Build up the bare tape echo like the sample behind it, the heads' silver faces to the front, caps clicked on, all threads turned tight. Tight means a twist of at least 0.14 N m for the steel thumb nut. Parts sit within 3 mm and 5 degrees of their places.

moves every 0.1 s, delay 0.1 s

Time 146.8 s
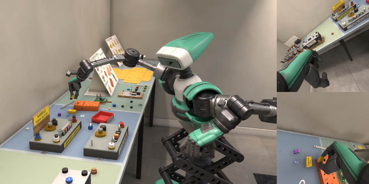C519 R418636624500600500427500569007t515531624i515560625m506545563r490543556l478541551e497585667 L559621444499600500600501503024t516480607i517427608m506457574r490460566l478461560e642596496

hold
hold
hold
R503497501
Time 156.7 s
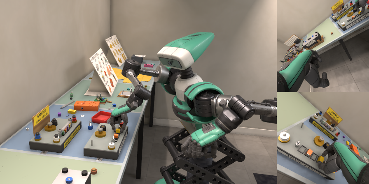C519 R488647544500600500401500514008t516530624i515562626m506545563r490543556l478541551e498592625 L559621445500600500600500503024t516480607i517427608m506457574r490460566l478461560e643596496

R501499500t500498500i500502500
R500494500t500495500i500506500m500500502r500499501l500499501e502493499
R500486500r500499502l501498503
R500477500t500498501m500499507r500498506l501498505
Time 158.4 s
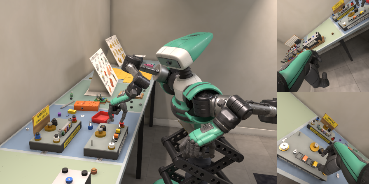C519 R485634542500600500401500514015t515526624i515569626m507543574r490540566l479539559e497586624 L556621443499600500600501503024t516480607i517427608m506457574r490460566l478461560e641596495

B538508501
B539508501
B537508500
B533507500
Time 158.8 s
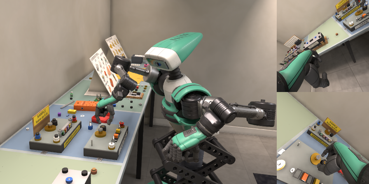C519 R470634536500600500401500514015t515526624i515569626m507543574r490540566l479539559e483586618 L542621437500600500600500503024t516480607i517427608m506457574r490460566l478461560e627596489

B527506500
B519504500
B509502500
hold
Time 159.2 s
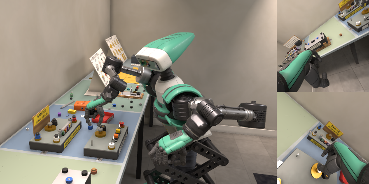C519 R460635531501600500401501514015t515526624i515569626m507543574r490540566l479539559e473586613 L532622432500600500600500503024t516480607i517427608m506457574r490460566l478461560e617596484

hold
hold
hold
hold
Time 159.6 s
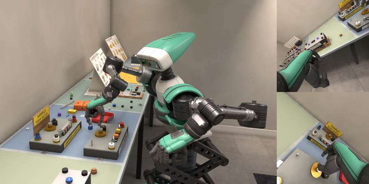C519 R461634532500600500401500514015t515526624i515569626m507543574r490540566l479539559e473586613 L533621433500600500600500503024t516480607i517427608m506457574r490460566l478461560e616596484

hold
hold
R498492504500498500500t499498500i500501500
R494486508500496500500
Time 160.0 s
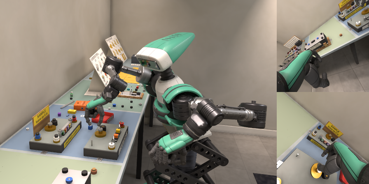C519 R461634532500600500401500514015t515526624i515569626m507543574r490540566l479539559e472586613 L532621433500600500600500503024t516480607i517427608m506457574r490460566l478461560e616596484

R487484515500493500500
R480488523500489500500t500499500
R472492533500482500500
R465496542500475500500e488508566
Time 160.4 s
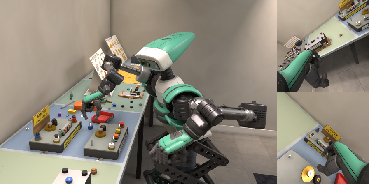C519 R455629538500600500400500502018t515524624i515569626m507543574r490540566l479539559e470584621 L533622432500600500600500503024t516480607i517427608m506457574r490460566l478461560e616596484

R459498549500469500500e493512578
R456500553500464499500e500518581
R454500555500460500500
R454500555500458500500
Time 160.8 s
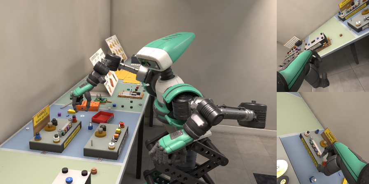C519 R439628558501600500409501459018t515524624i515569626m507543574r490540566l479539559e468589650 L532621433500600500600500503024t516480607i517427608m506457574r490460566l478461560e616596484

R454500555500458500500
R455501554500459500500
R454503554499459500500
R454505554499459501500
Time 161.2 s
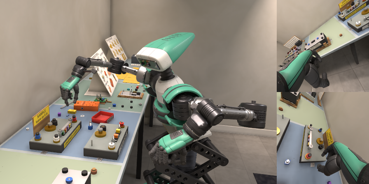C519 R421628580501600500445501416018t515524624i515569626m507543574r490540566l479539559e473600671 L533621433500600500600500503024t516480607i517427608m506457574r490460566l478461560e616596484

R456512552500461501500e494512490
R460519547500464501500e489507479
R467526538500470501500
R475532530500476501500
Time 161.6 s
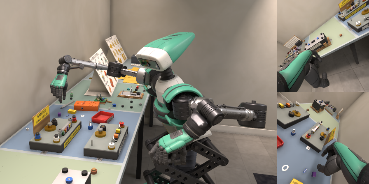C519 R404634600501600499494499400018t515524624i515569626m507543574r490540566l479539559e471605669 L532621433500600500600500503024t516480607i517427608m506457574r490460566l478461560e616596484

R484530519501484501500
R491527511501491500500
R496518505501496500500
R499510502
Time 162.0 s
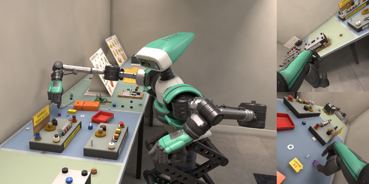C519 R398645607501600499513499401018t515524624i515569626m507543574r490540566l479539559e468609661 L532621433500600500600500503024t516480607i517427608m506457574r490460566l478461560e616596484

R500503500
R500501500
hold
hold
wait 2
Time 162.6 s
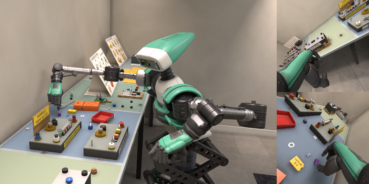C519 R398647607500600500514500401018t515524624i515569626m507543574r490540566l479539559e468610660 L532621432500600500600500503024t516480607i517427608m506457574r490460566l478461560e616596484

hold
R500506500
R499513500500499500500
R499519500
R499520499
R500518500
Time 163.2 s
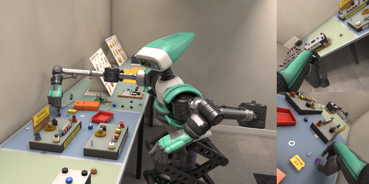C519 R398651607500600500515500401018t515524624i515569626m507543574r490540566l479539559e468612660 L532621433500600500600500503024t516480607i517427608m506457574r490460566l478461560e616596484

R500515500
R500508500
hold
hold
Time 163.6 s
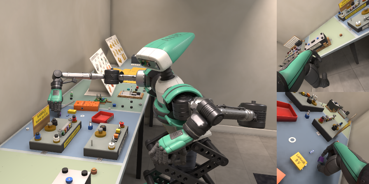C519 R398658607500600500515500401018t515524624i515569626m507543574r490540566l479539559e468615660 L532621433500600500600500503024t516480607i517427608m506457574r490460566l478461560e616596484

hold
Rt500505500i500494500
hold
Ri500494499
Rt500504500i501493499
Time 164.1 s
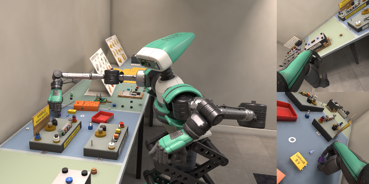C519 R398658607500600500515500401013t515527624i515566626m507543574r490540566l479539559e468615660 L532621432500600500600500503024t516480607i517427608m506457574r490460566l478461560e616596484

Rt500503500i501494500
Rt500504500i500496500
Rt500503499i500498499
Rt501508498i501493497m500500498r500500498l500500498
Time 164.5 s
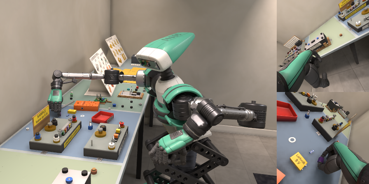C519 R398657607500600500515500401008t515529625i515561626m507543574r490540566l479539559e468615660 L532621432500600500600500503024t516480607i517427608m506457574r490460566l478461560e616596484

Rt501513496i502488495m500500497r500500497
Rt501513496l501500497
R501494500t501514496i502487496m500500497r500500497
R502484499500502500500m500500497r500500497l501501498
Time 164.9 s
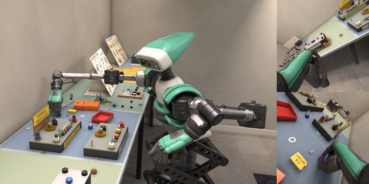C519 R398658607500600500515500401006t515530624i516560625m507543571r490540564l479539557e468615660 L532621432500600500600500503024t516480607i517427608m506457574r490460566l478461560e616596484

R505474496500505501500m500500497l500500498e503488512
R510469493500509501500m500500497r500500497l500500498
R518467487500513500500
R527468479500518500500m500500497r500501497l500501498
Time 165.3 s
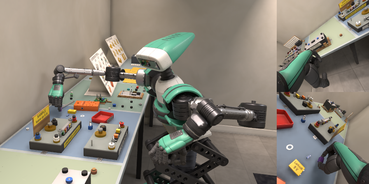C519 R400648605500600500506500400007t515530624i516560625m507544568r490540560l479540554e469612664 L532621432500600500600500503024t516480607i517427608m506457574r490460566l478461560e616596484

R537472471500523500500
R547478464499529500500t502514496m500500497r500501498l500501498
R554484460499532500500e514486524
R557490457499535499500m500501498r500501498l500501499e509483514
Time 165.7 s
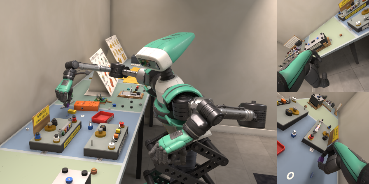C519 R416637593499600500472500404007t515530624i516560625m507544565r490541558l478541552e475608675 L532621433500600500600500503024t516480607i517427608m506457574r490460566l478461560e616596484

R558494456499536499500
R559498455499537499500
R559498454500538500500m500501499r499501499l500501499
R560499454500539500500
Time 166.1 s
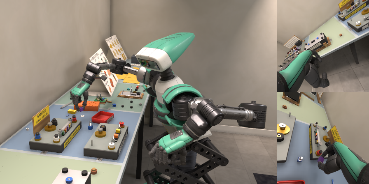C519 R438636575500600500431500428007t515530624i516560625m507545563r490541556l478542551e476602677 L532621433500600500600500503024t516480607i517427608m506457574r490460566l478461560e616596484

R560499453499539500500e479474433
R560499453499538499500e484473419
R559499454500536499500e493475409
R558499455500533499500e506472408
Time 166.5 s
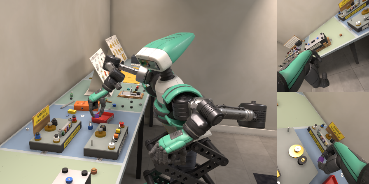C519 R462636557500600500404500472007t515530624i516560625m507545563r490542556l478542551e468592653 L532621433500600500600500503024t516480607i517427608m506457574r490460566l478461560e616596484

R555502459500528500500e520463417 Le500501500
R547505465500522500500e529462433
R537508473500515500500e528473449
R524512482499509499500e517490468
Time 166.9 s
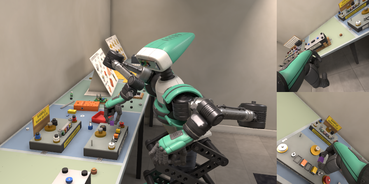C519 R482637541500600500400500508007t515530624i516560625m507545563r490542556l478542551e473579620 L533622432500600500600500503024t516480607i517427608m506457574r490460566l478461560e616596484

R513512490499505499500
R505510496
R502505499500500500500
hold
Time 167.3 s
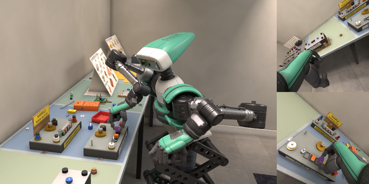C519 R487641537500600500401500515007t515530624i516560625m507545563r490542556l478542551e478577610 L532621432500600500600500503024t516480607i517427608m506457574r490460566l478461560e616596484

R500500500
hold
R500500500
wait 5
R500503502496501498500
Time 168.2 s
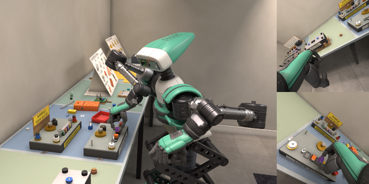C519 R487642537500600500401500514007t515530624i516560625m507545563r490542556l478542551e477577610 L532621432500600500600500503024t516480607i517427608m506457574r490460566l478461560e616596484

R499506503492501496500
R498508503489500494500
R499508503490500495500
R500507502493500497500
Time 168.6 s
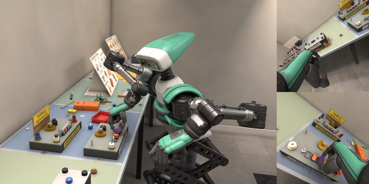C519 R486644537506599489401507514007t515530624i516560625m507545563r490542556l478542551e475579614 L532621432500600500600500503024t516480607i517427608m506457574r490460566l478461560e616596484

R500505501
R500503500
R500503500
R499502501
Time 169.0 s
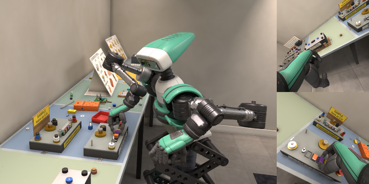C519 R487646537507599485401509514007t515530624i516560625m507545563r490542556l478542551e473581617 L532621432500600500600500503024t516480607i517427608m506457574r490460566l478461560e616596484

R498501502
R498500503
R499500502501500500500
R500500501504500502500
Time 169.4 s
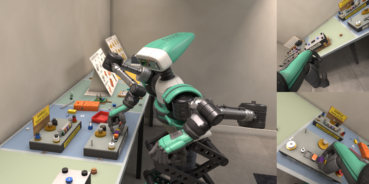C519 R486647538507599485401509514007t515530624i516560625m507545563r490542556l478542551e472582618 L532621432500600500600500503024t516480607i517427608m506457574r490460566l478461560e616596484

R501501499507500505500e505502484
R502501498509500506500e505506480
R502502497509500506500
R502502498506500504500
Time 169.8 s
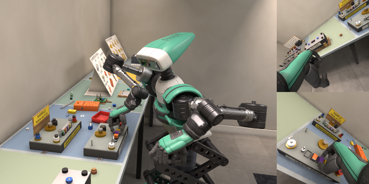C519 R486647538501600494401502515007t516530624i516560625m507545563r490542556l478542551e474583613 L533621432500600500600500503024t516480607i517427608m506457574r490460566l478461560e616596484

R502502499
hold
hold
hold
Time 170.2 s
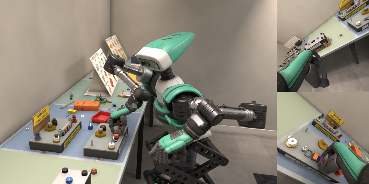C519 R486648538499600498401499515007t516530624i516560625m507545563r490542556l478542551e475583610 L532621433500600500600500503024t516480607i517427608m506457574r490460566l478461560e616596484

Rt501510497i502490497r500501500
R500500500t500503499i500497499
Rt500499500i500501500r500499500
Rt500499500r500499500
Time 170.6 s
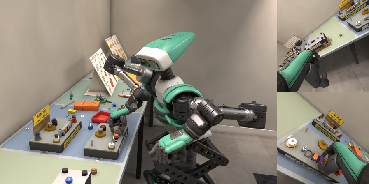C519 R486648538499600498401499515009t515529624i516561625m507545563r490543556l478542551e475583610 L532621433500600500600500503024t516480607i517427608m506457574r490460566l478461560e616596484

R501500500t500498500i500502500
R501499500t500498500i500502500
R501493500t500496500i499504500
R500486500t500498500i499504500
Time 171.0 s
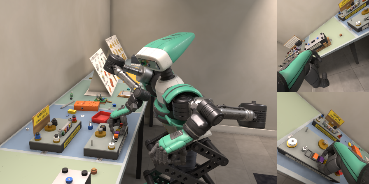C519 R487647537499600498401499515012t515527624i515563625m507545563r490542556l478542551e475583610 L532621432500600500600500503024t516480607i517427608m506457574r490460566l478461560e616596484

R500478500i500504500m500500502r500499502l500499501
R500473500m500498506r500499504l501497503e506484504
R500473500m499498507r500499507l501498506e510477504
R500478500i500501500m499498508l501499504e509480504
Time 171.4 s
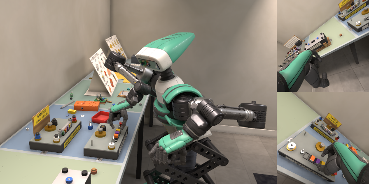C519 R487639537499600498401499515015t515525624i515567625m507544566r490541558l478540553e476579611 L532622432500600500600500503024t516480607i517427608m506457574r490460566l478461560e616596484

R500486500m499500506r500499504l500500502e504490503
Rr500500502l500500502
Rr500500502
Rr500500502
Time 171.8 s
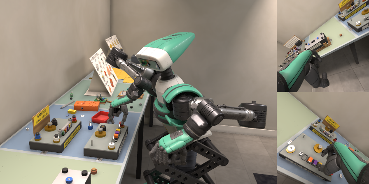C519 R487634537499600498401499515015t515525624i515569625m506543573r490540564l478540557e478574612 L533621432500600500600500503024t516480607i517427608m506457574r490460566l478461560e616596484

Rm500500501r500500502l500500502
Rt500499501i500502501
Rt499491502i499511502
Rt499478502i499523501
Rt500469499i500530498
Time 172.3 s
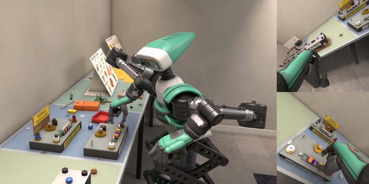C519 R487634537499600498401499515019t515523625i515572626m506543574r490540566l478540559e478574612 L532621432500600500600500503024t516480607i517427608m506457574r490460566l478461560e616596484

Rt501471497i501526497l501499501
hold
hold
hold
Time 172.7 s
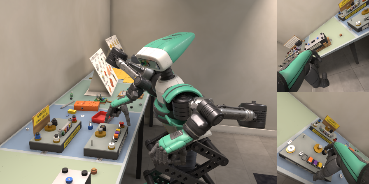C519 R487634537499600498401499515068t515491624i515604624m506543574r490540566l479539560e478574612 L532621432500600500600500503024t516480607i517427608m506457574r490460566l478461560e616596484

hold
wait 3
R498492504t500504501i500490501e504490505
R495486508t499509501i499485501e507482511
R490484516500501500500t499513501i499484496e503483520
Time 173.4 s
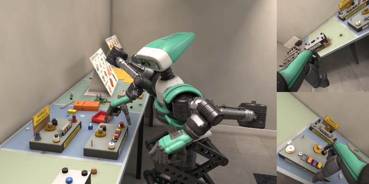C519 R486632538499600498401499515066t515490624i516599625m506543574r490540566l479539560e479573613 L532622432500600500600500503024t516480607i517427608m506457574r490460566l478461560e616596484

R485488524t500512499i500487489
R477491535500502500500t500511494i501487483
R471495544501502500500t500511487i501489487
R466498552501503500500t501511484i501490493
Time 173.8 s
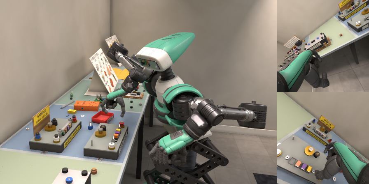C519 R479628549499600498401499516040t515506622i516579612m506543574r490540566l479539560e478569624 L532622432500600500600500503024t516480607i517427608m506457574r490460566l478461560e616596484

R463499557t501510487i501491498e494506564
R461500561500503500500t502512493i501495500e499510569
R461499562501503500500t501511498i501496500e505512569
R460500563501504500500t500504499i501494498m500500499r500500499l500500499e510517567
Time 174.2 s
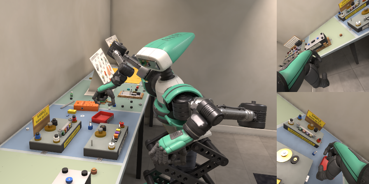C519 R465628572499600498402499520022t517520607i517570608m506543574r490540566l479539560e475572649 L532621432500600500600500503024t516480607i517427608m506457574r490460566l478461560e616596484

R460499562501504500500t499498500i500498500m500501500r500501500l500501500e515519563
R460500562501504500500t500499500r500501500l500501500e519522559
R460499562501504500500t500503500m500500501r500500501l500500501e523523554
R460500563501504500500t501507498i501494498m500500499r500500499l500500499e526523548
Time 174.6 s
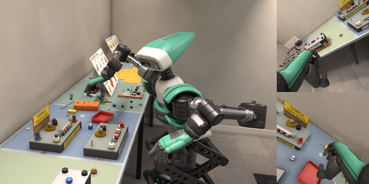C519 R449627597499600499403500524019t517522607i517567608m506544574r490541566l479540560e482579675 L532621432500600500600500503024t516480607i517427608m506457574r490460566l478461560e616596484

R459500563501504500500t500502500i500501500m500500501r500499500l500499500
R459499562501504500500t501501500
R460500562501504500500t500499501m500500501
R460500562500504501500
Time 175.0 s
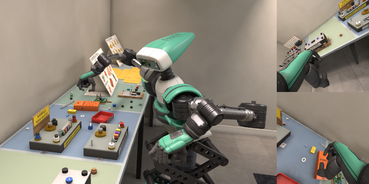C519 R433627623500600500404500529015t517526606i517568608m506544575r490540566l478539560e492589692 L532621433500600500600500503024t516480607i517427608m506457574r490460566l478461560e616596484

R460501562500504501500
R460502562501504500500
R461505560501504500500
R462511558501504501500
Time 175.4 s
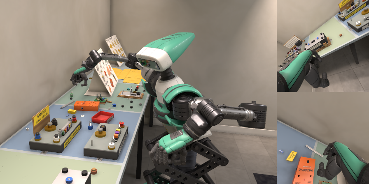C519 R418628648501600500406501534015t517526607i517568608m506544574r490540566l478539560e500597699 L532621433500600500600500503024t516480607i517427608m506457574r490460566l478461560e616596484

R464517554500503501500
R468523548501502501500e502506502
R473529540501502501500e501505502
R480535529500502501500e499504501
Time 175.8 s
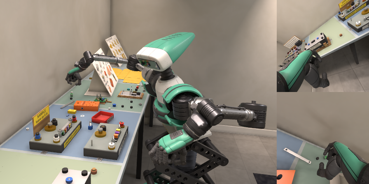C519 R405636669500600500407500538015t517526607i517568608m506544574r490540566l478539560e502601701 L532621433500600500600500503024t516480607i517427608m506457574r490460566l478461560e616596484

R486538520500502501500
R491533511
R496527506
R499517501
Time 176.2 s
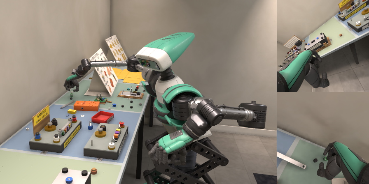C519 R400649677500600500408500540015t517526607i517568608m506544574r490540566l478539560e502603701 L532621433500600500600500503024t516480607i517427608m506457574r490460566l478461560e616596484

R500509500
R500503499
hold
hold
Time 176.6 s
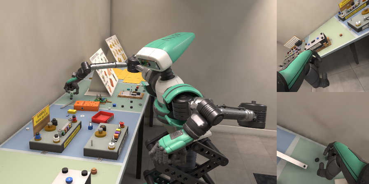C519 R400653677500600500408499540015t517526607i517568608m506544574r490540566l478539560e502604702 L532621433500600500600500503024t516480607i517427608m506457574r490460566l478461560e616596484

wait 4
R499506499
R498513499
R498519499
R499519500
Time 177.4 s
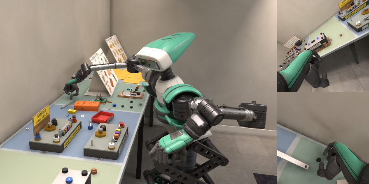C519 R399656677500600500408499540015t517526607i517568608m506544574r490540566l478539560e501604701 L532621432500600500600500503024t516480607i517427608m506457574r490460566l478461560e616596484

R499517500
R500513500
R500508500
hold
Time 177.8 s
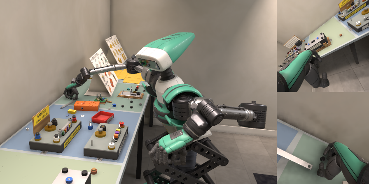C519 R399663677499600500408499540015t517526607i517568607m506544574r490540566l478539560e500605701 L532621433500600500600500503024t516480607i517427608m506457574r490460566l478461560e616596484

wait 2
Rt500503500i500498501
Rt500505500i500496501
hold
Ri500495500
